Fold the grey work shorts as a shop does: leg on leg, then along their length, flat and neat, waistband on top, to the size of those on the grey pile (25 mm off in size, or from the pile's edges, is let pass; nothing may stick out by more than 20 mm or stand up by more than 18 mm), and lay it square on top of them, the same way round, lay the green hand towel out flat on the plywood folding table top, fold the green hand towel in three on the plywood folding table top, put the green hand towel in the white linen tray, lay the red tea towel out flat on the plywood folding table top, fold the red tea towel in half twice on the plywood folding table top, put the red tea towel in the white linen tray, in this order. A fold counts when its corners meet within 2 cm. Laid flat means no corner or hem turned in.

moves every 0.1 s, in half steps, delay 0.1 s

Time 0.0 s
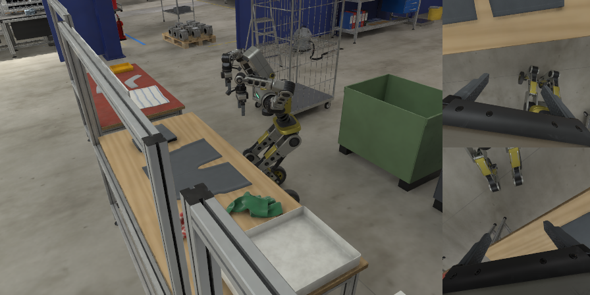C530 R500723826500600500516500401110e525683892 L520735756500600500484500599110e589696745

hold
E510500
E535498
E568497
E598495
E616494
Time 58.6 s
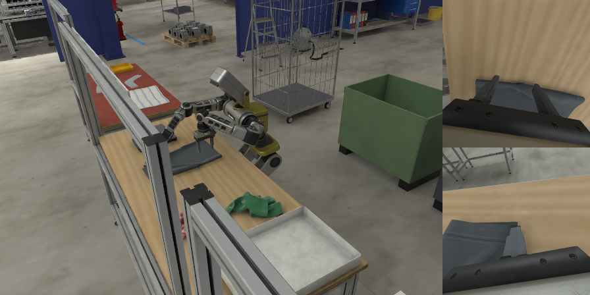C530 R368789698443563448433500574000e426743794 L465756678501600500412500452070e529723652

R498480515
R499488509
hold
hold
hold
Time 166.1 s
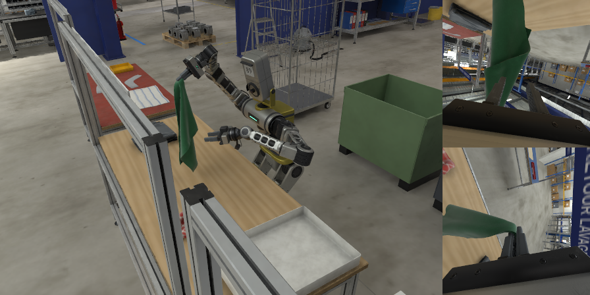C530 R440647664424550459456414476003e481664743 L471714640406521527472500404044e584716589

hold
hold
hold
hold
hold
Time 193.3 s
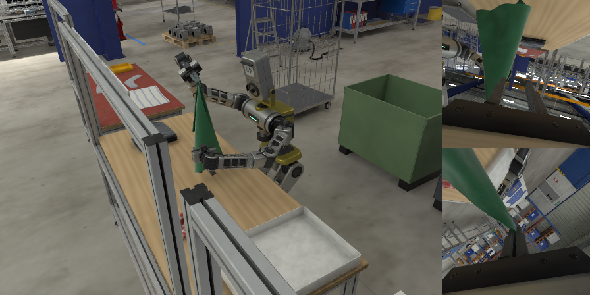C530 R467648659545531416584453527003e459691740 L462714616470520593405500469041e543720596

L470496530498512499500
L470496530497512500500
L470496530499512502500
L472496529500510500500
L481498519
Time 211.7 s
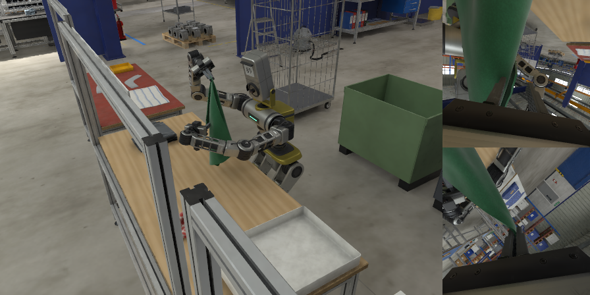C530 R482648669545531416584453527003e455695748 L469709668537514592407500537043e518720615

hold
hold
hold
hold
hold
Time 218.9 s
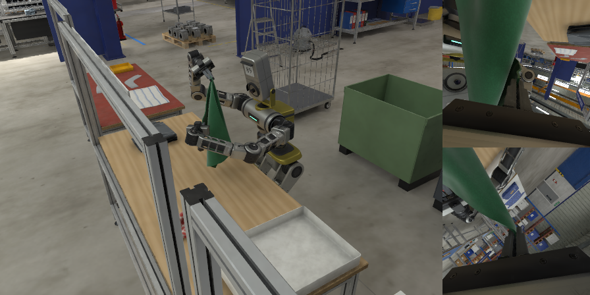C530 R482648669545531416584453527003e455695748 L466707664515516597401500516003e526720607

L492494474500484500500
L496496485500490500500
hold
hold
hold
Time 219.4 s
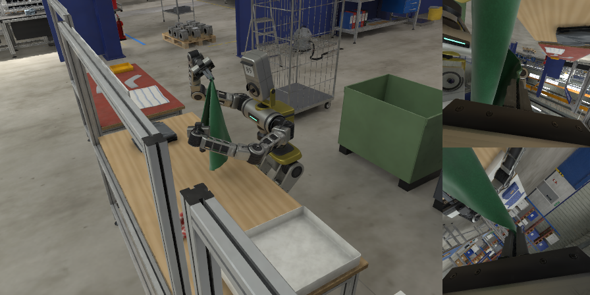C530 R482648669545531416584453527003e455695748 L465706659506517598400500506003e530720604

hold
hold
hold
hold
hold
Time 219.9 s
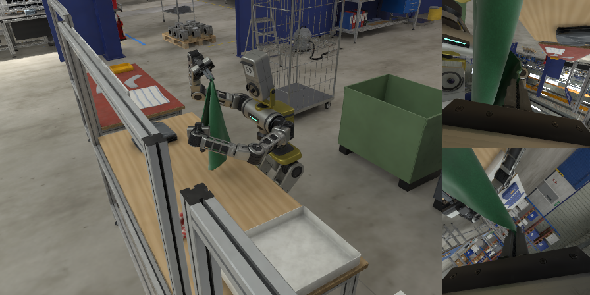C530 R482648669545531416584453527003e455695748 L465706659507517598400500507003e530720604

hold
hold
hold
hold
hold
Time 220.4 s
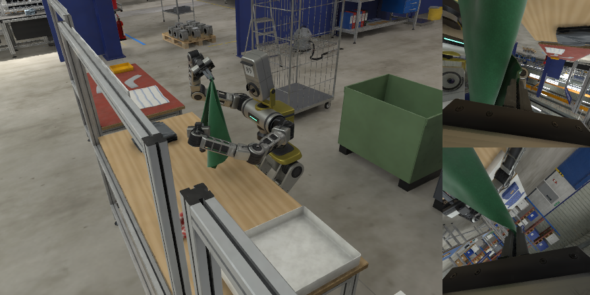C530 R482648669545531416584453527003e455695748 L465706659507517598400500507003e530720604

hold
hold
hold
hold
hold
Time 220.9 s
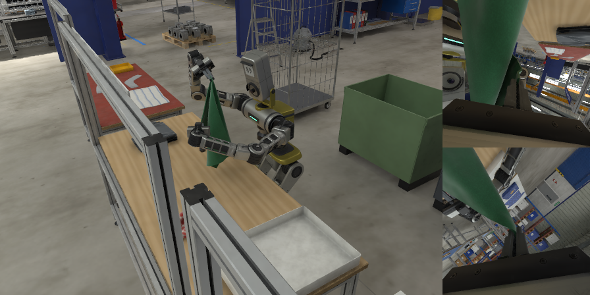C530 R482648669545531416584453527003e455695748 L465706659507517598400500507003e530720604

hold
hold
hold
hold
hold
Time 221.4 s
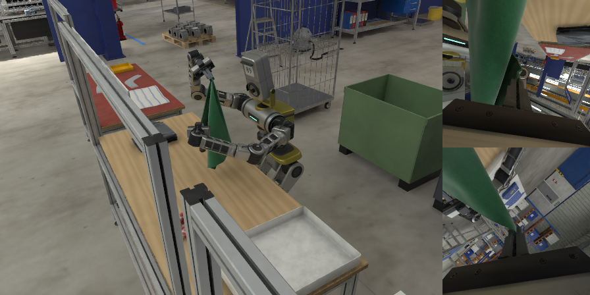C530 R482648669545531416584453527003e455695748 L465706659507517598400500507003e530720604

hold
hold
hold
hold
hold
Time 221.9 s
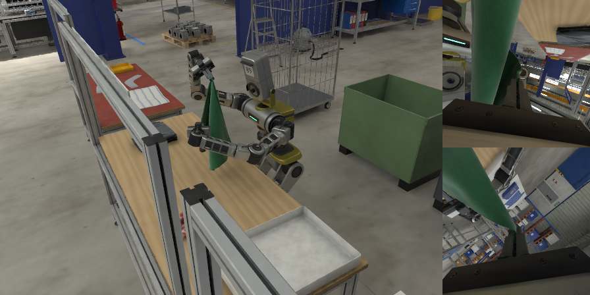C530 R482648669545531416584453527003e455695748 L465706659507517598400500507003e530720604

hold
hold
R488502503503506507500 L498494486492494501500
R474504506505512514500 L497488473484488505500
R468504506505514516500 L498484469480486508500
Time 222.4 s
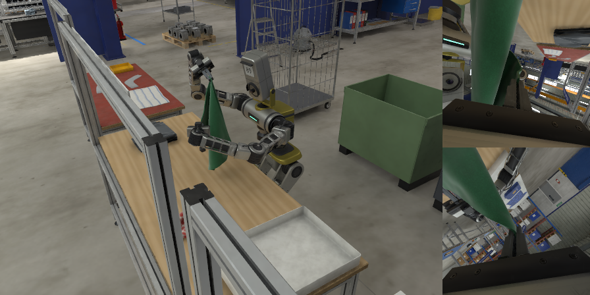C530 R480648669541534415586455524003e455694749 L464705657503521598400499504003e530718604

R468504506505516516500 L498486469481486506500
R466504505504516515500 L496486468481486506500
R468506506505516516500 L497484470481486506500
R468506506505516516500 L497484473481486506500
R470506508505516516500 L497484473480486508500
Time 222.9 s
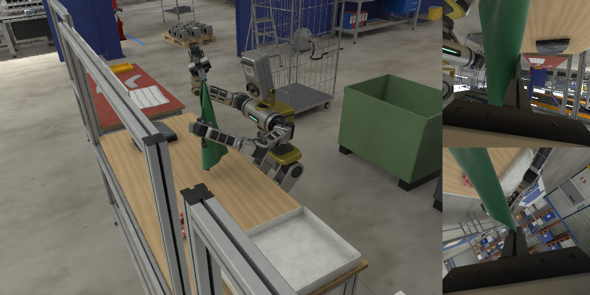C530 R472650671523543412594468509003e456690753 L464701649489539592401493491003e535711601

R471508506507516515500 L497484473480486508500
R471508506507514515500 L497484473481486506500
R469508505505514516500 L496484475483486507500
R468506506505516516500 L496484478483486507500
R471508506505516516500 L496484478481486506500
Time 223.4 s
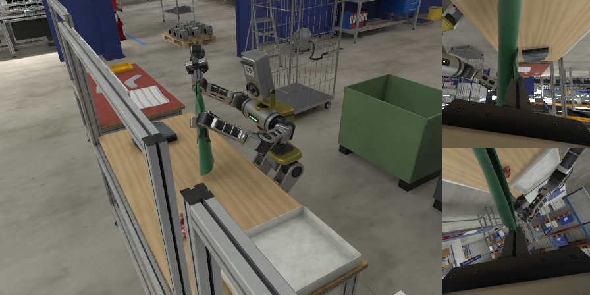C530 R464652672505549413598481495003e457687756 L463697642476552582403484481003e539704600

R473508507505516516500 L496482478481486506500
R473508507504516515500 L494482481481486506500e519468504
R471508506504514515500 L495482484481486506500e516470505
R471508506505514516500 L496482485480486508500
R471510506507516515500 L496482485480486508500
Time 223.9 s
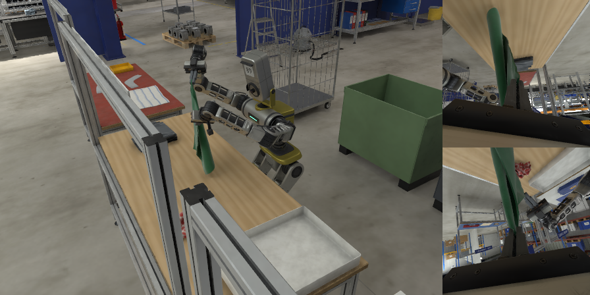C530 R455654674483552417598498479003e458686759 L462692636461565565408474472003e543696601

R473510507509514511500 L495482486481486506500
R473510507510512507500 L495482486481486506500
R473510507511510505500 L494482488481486506500
R474512506513510507500 L494480488483486507500
R474510506511510505500 L495478489483486507500
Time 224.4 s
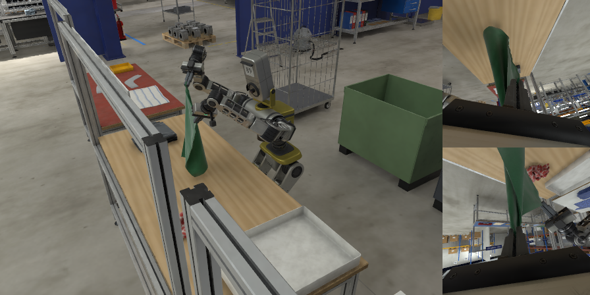C530 R447657676469558424594509469003e459684760 L460687632450573547414462466003e546690602

R474510506511510505500 L497480488481486506500
R473512507511512505500 L495480489481486506500
R473514507511512505500 L495480489480488508500
R473514507513510507500 L497480488480486508500
R474512508513510507500 L497478488481486506500
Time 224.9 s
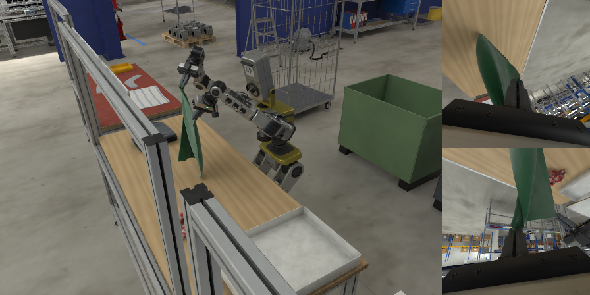C530 R440661678459564434590517461003e460682759 L459681629440576526421450463003e548684605

R474512508511512505500 L495478489481486506500
R472512512513512507500 L495478489481486506500
R472514512514512505500 L497478488481484506500
R471514513514512505500 L498478486481484506500
R471514513513512507500 L497478488481484506500
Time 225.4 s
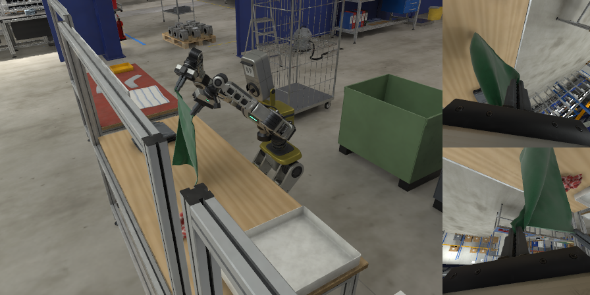C530 R433665679451568446586526455003e461681757 L457675628433575504430439463003e549678609

R469516515513514507500 L496478485479484505500
R471516516515514506500 L499478484479484505500
R470516518515514506500 L500478483481484506500
R478510516 L502484484488488503500
L505494484
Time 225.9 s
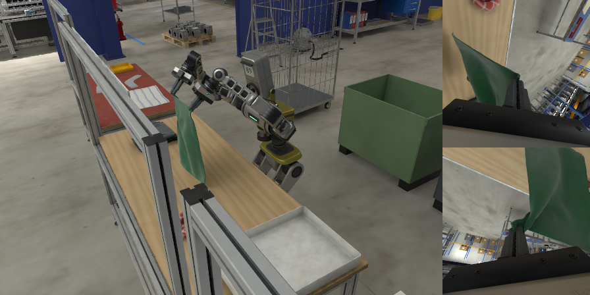C530 R428668680444570456580534451003e462680755 L456669628430570485437429467003e549673614

hold
R488502513
hold
hold
hold
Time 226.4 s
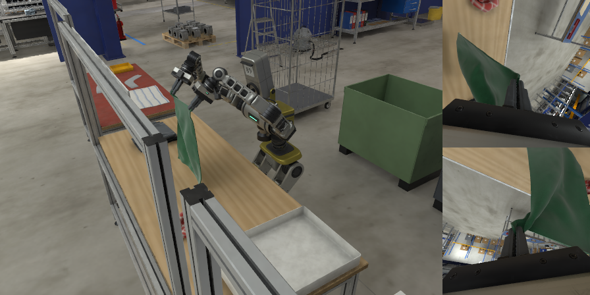C530 R427669680444570456580534451003e462681755 L455669628430569484437429467003e549672614

hold
hold
hold
hold
hold
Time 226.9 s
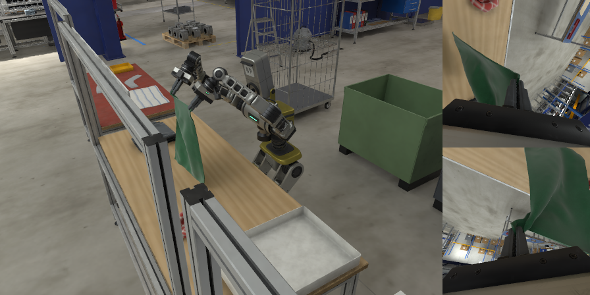C530 R427669680444570456580534451003e462681755 L455669628430569484437429467003e549672614

hold
hold
hold
hold
hold
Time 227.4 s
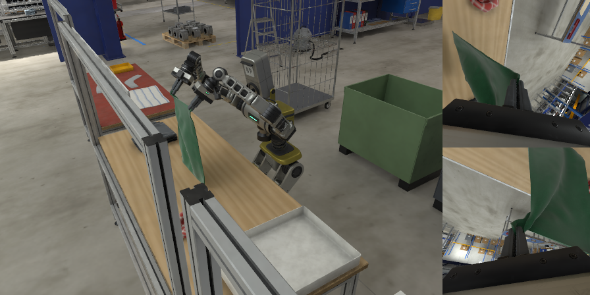C530 R427669680444570456580534451003e462681755 L455669628430569484437429467003e549672614

hold
hold
hold
hold
hold
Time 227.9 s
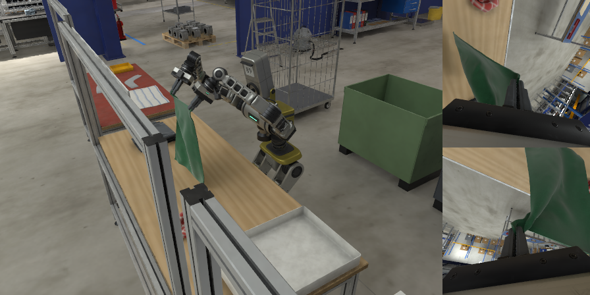C530 R427669680444570456580534451003e462681755 L455669628430569484437429467003e549672614

hold
hold
hold
hold
hold
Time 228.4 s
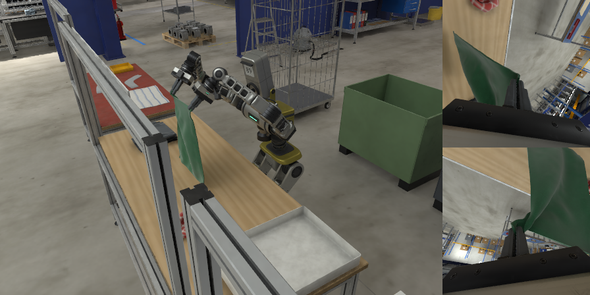C530 R427669680444570456580534451003e462681755 L455669628430569484437429467003e549672614

hold
hold
hold
hold
hold
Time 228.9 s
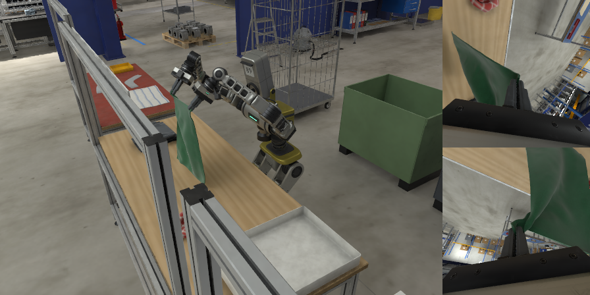C530 R427669680444570456580534451003e462681755 L455669628430569484437429467003e549672614

hold
hold
hold
hold
hold
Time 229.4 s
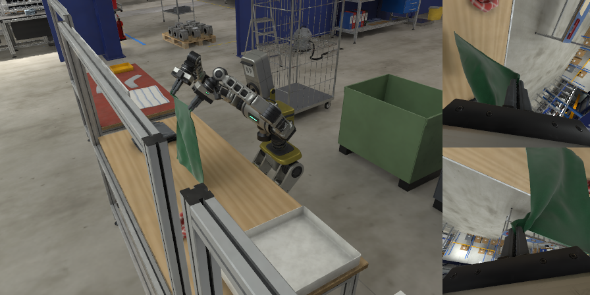C530 R427669680444570456580534451003e462681755 L455669628430569484437429467003e549672614

hold
hold
hold
hold
hold
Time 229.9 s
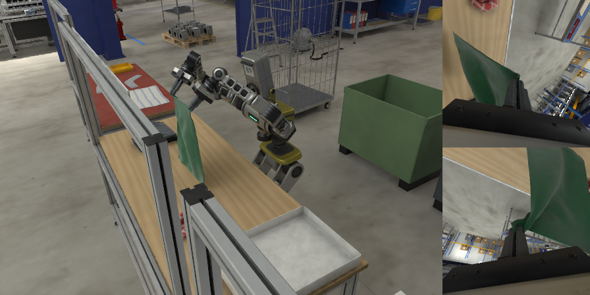C530 R427669680444570456580534451003e462681755 L455669628430569484437429467003e549672614

hold
hold
hold
hold
hold
hold
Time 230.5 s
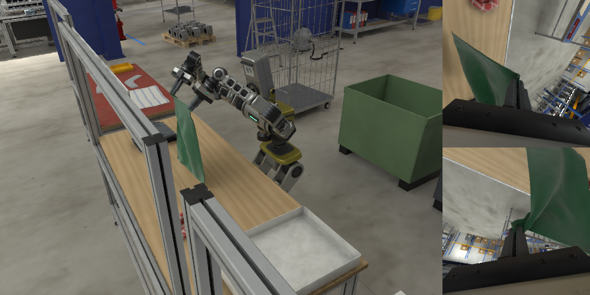C530 R427669680444570456580534451003e462681755 L455669628430569484437429467003e549672614

hold
hold
hold
hold
hold
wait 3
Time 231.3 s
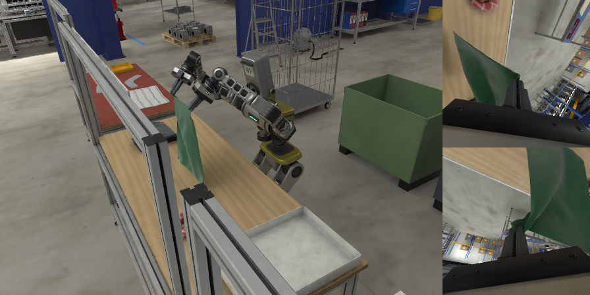C530 R427669680444570456580534451003e462681755 L455669628430569484437429467003e549672614

hold
hold
R488502513503506502500 L504500481497494500500
R476504500496510505500 L489502475494492505500
R463508483490514507500 L471504469490492507500
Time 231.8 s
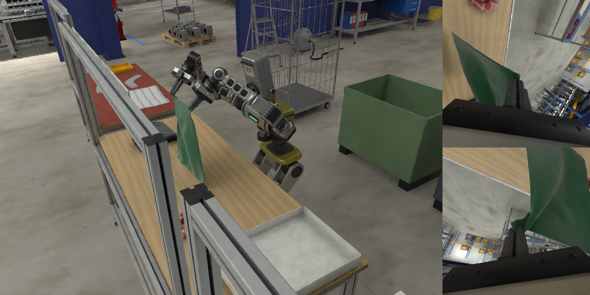C530 R427668680443570456580534451003e462681755 L455669627429569484438429467003e549672614

R456510475490514507500 L460506466489492509500
R454508474487512508500 L459506468489492512500
R457506474485512507500 L460504471489492512500e489502505
R457506474485512507500 L458504472490494510500
R456506475487510508500 L458504472490494510500
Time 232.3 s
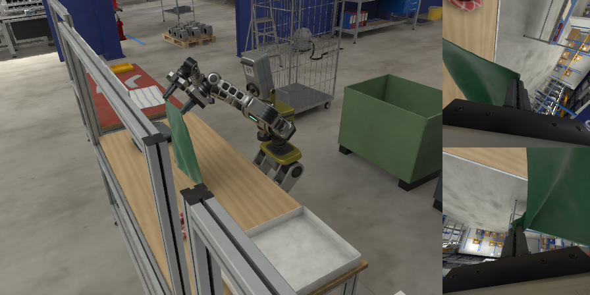C530 R418670672436561454573531439003e460684752 L445670621425560474446421471003e545673615

R456506475487508508500 L458508472490496510500
R455506477485508507500 L457506474492496511500
R455506477487506508500 L457506474493498513500
R454506479489504509500 L456504473492498514500
R455504477487504511500 L456506473492498514500
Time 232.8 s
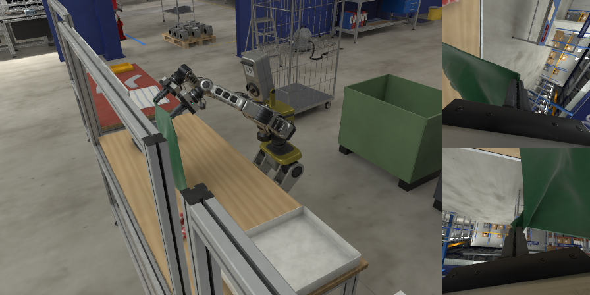C530 R406672665429550451567527431003e459687748 L433672615420550467456414476003e540676617

R455506477487504511500 L457506474493500513500
R455506480489504509500 L457506474495500511500
R455504480490502507500 L457506474495500511500
R455504477491502509500 L457506474493500513500
R455504477490504510500 L457506474495500511500
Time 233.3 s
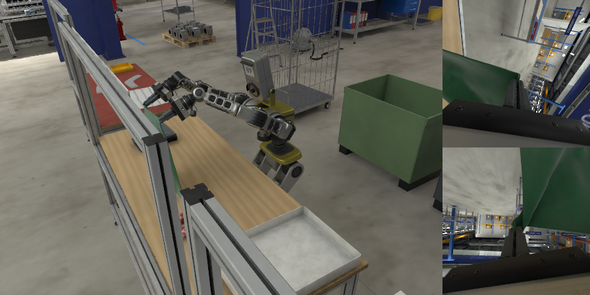C530 R395673659424540448563525427003e458691743 L422673609416540464465408481003e533680618

R456506478489504509500 L458504472495498511500
R455506480490504507500 L459506475495498511500
R458504479491502506500 L460506476495500511500
R475502487494502505500 L476504482
hold
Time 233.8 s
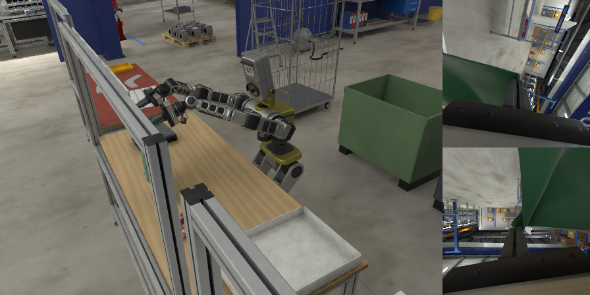C530 R382674652421529447560523423003e460693735 L409674602412528462475404487003e525685622

R498498503
hold
hold
R500504503501500498500 L503504500
R515522511505500496500 L517522507502500497500
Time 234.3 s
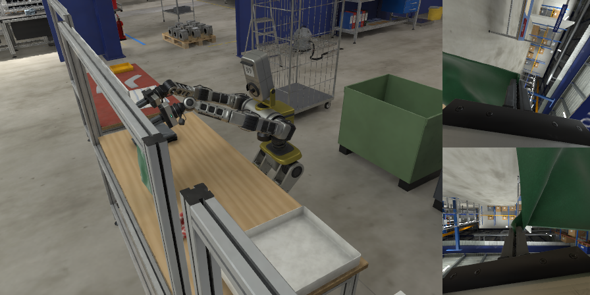C530 R381674651420527447559523423003e460694734 L408674602411527462476404487003e524686623

R530544520509500494500 L533540516504500491500
R543550526510498493500 L545546520505498489500
R546544529511498491500 L550544524507498487500
R550538529514498491500e486514539 L553540526508500486500e540488475
R554536532515498489500 L554534527508500486500
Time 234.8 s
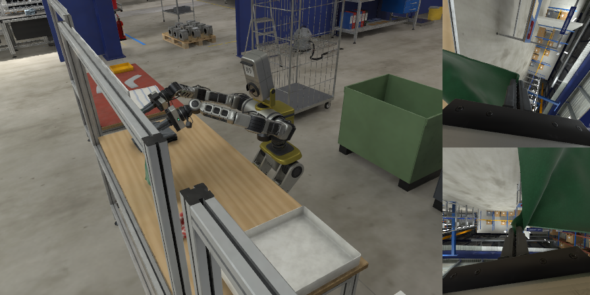C530 R390684656423535447562525426003e455697746 L417684606414535463469406483003e533685614

R554532532514498491500 L556532528508500486500
R554532532514498491500 L556532528508498486500
R554534532514498491500 L557534527508498486500
R554536532514498491500 L554536527506498485500
R552538530515498489500 L554538527506498485500
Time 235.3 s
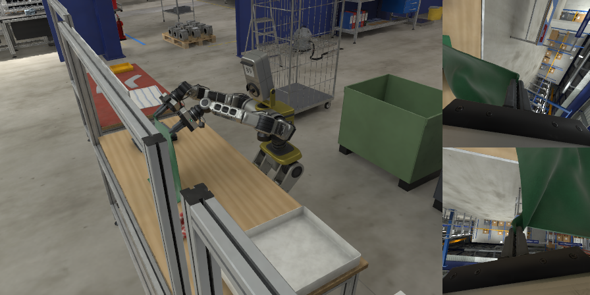C530 R405693664428548451566529431003e453699755 L432693614419548466458412477003e543683609

R550540529515500489500 L553540526507498483500
R550540529514500491500 L553540526506498485500
R549542531514498491500 L553542526506496485500
R549544531514498491500 L551542525506496485500e522494494
R548546530514498491500 L550544524506498485500
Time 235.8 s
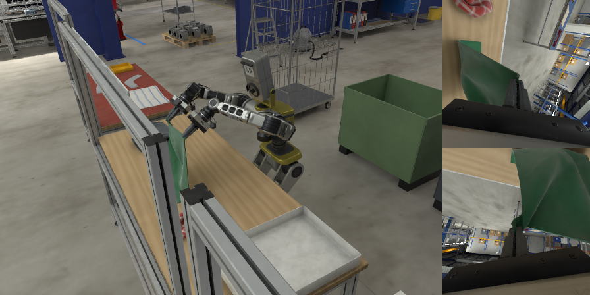C530 R418702671433559455570531435003e452700762 L445703621426559468448419472003e549683605

R548546530516498492500 L550546524505498486500
R549548528516498492500 L550546524505496486500
R546548529516498492500 L550546524505496486500
R546548529516496492500 L550546524503496485500
R546548529516496492500 L548548522503496485500
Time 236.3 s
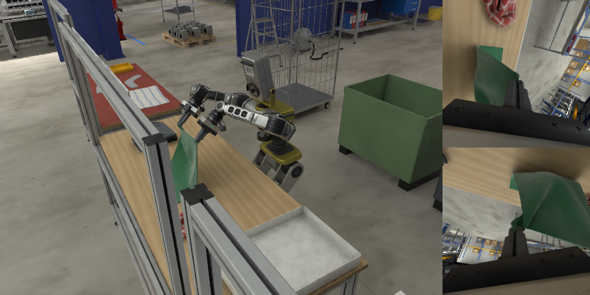C530 R433716679439570462574533442003e452702766 L459716629435570470439428467003e553683603

R544548527516496492500 L548548522503496485500
R544550527516496492500 L548550522503496485500e507500497
R544552527517496493500 L546552521505498486500e506500499
R544552527517496493500 L546550521506498485500
R543552526516494492500 L546552521506498485500
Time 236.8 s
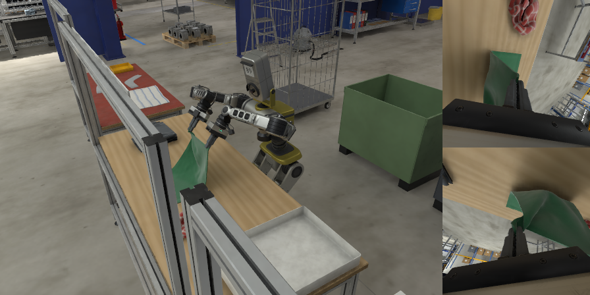C530 R444727685446578468579534449003e451705769 L471728635443577471432437463003e555684602

R542554528514492491500 L544554522506498485500
R542554528515490489500 L545554520506498485500
R540554527515490489500 L545554520506498485500
R540554527517490490500 L545554520506500485500
R542556528517488490500 L545556520506500485500
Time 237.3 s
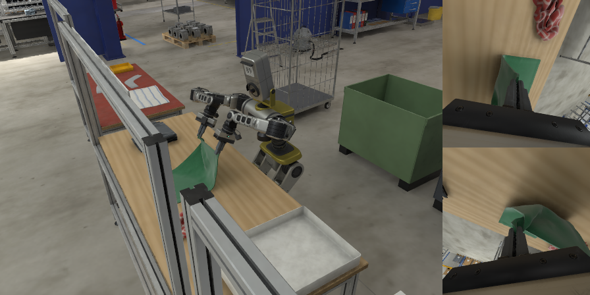C530 R457743692456586475586532460003e450709770 L483743642455586477424449459003e555687601

R543556526515488489500 L545556520507498483500
R542554528517488487500 L545554520507498483500e491510499
R542554528517486487500 L545554520507500483500e491508499
R542554528517486487500 L546554521506500482500
R542554528515486486500 L548554520507500480500
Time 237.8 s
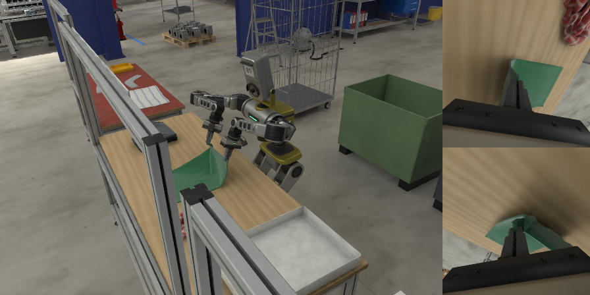C530 R468757699468593482593527474003e450715770 L495758649467593483418463456003e553690599

R543554529516484485500 L548554520509500481500
R543552529518484486500 L546552521509498481500
R543552529515484486500 L546552521507498480500
R543552529512486487500 L548552520506500482500
R545550530514486488500 L549550521506500485500
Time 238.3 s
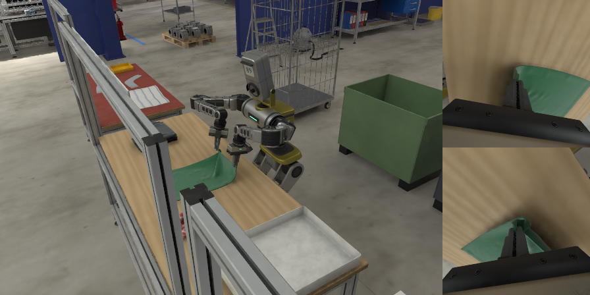C530 R480772705483598490598516490003e449723771 L507772655482598491414480453003e548696599

R542546528514486488500 L546546519506500485500e484518501
R526530519509490491500 L530530510504500488500e489510502
hold
R503502507 L506502499
R501502506
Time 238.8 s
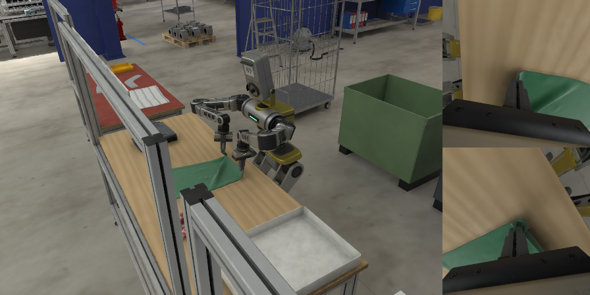C530 R488781709492600494600508500003e449728770 L515781659491600496412491453003e545701598

hold
E498510
E493534
E487567
E481597
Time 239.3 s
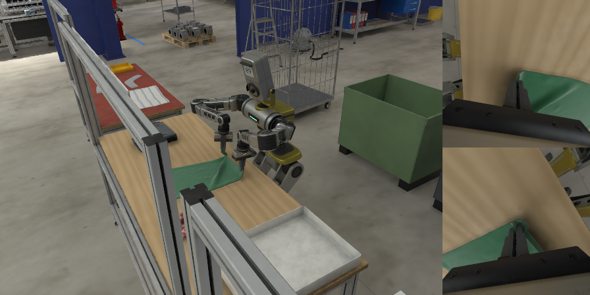C530 R488781710492600495600508500003e449728770 L515781659491600496412491453003e544701599

E478614
E478614
E481595
E488562
hold
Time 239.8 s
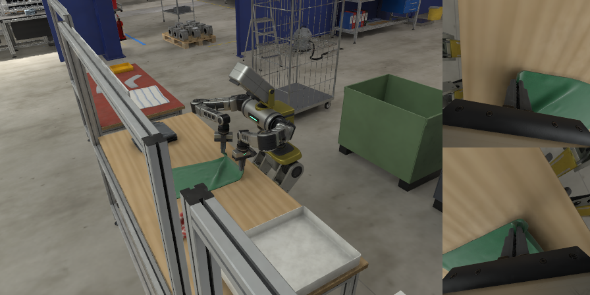C530 R488781710492600495600508500003e449728770 L515781659491600496412491453003e544701599

hold
hold
hold
hold
hold
R522502493508498493500 L512502482502504492500
